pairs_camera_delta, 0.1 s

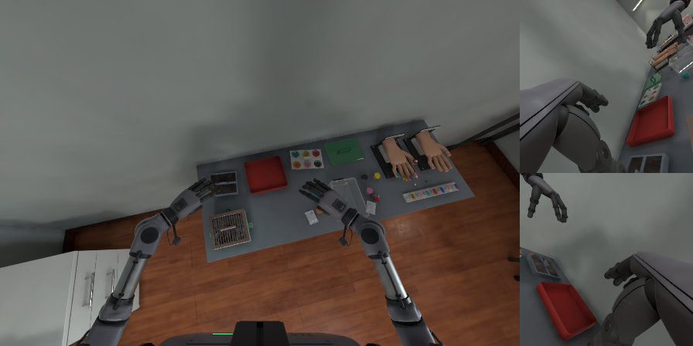R 205 103 720, -38 -12 92, -64 -68 -36, 96, tips 15 -12 123, 26 105 124, 5 105 125, -16 106 122, -40 102 103. L -206 100 721, 38 -13 92, -65 67 36, 96, tips 15 12 123, 26 -105 124, 5 -106 125, -16 -106 122, -40 -102 103. Base. Head 0 69. Camera 898, 0 -36 -93

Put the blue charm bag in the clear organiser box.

R: grip=-17 thumb thumb_x=+0 thumb_y=+0 thumb_z=+0 middle middle_x=+0 middle_y=-56 middle_z=-27 ring ring_x=+4 ring_y=-52 ring_z=-13 little little_x=+8 little_y=-36 little_z=+5 | L: thumb thumb_x=+0 thumb_y=+0 thumb_z=+0 index index_x=+0 index_y=+0 index_z=+0 middle middle_x=+0 middle_y=+0 middle_z=+0 | base forward=+0 left=+0 turn_left=+0.0 | head pan=+0.0 tilt=-0.1
